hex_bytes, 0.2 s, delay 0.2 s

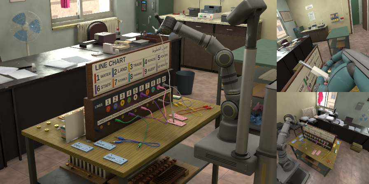R 100 361 2037, -63 50 60, 69 0 72, 2, tips 15 29 90, 15 49 91, 5 37 53. Base. Camera 942, 0 32 95, 100 1 0

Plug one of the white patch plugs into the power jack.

7027E38DB80F8047F1FFF800800800800800800800800800800800800
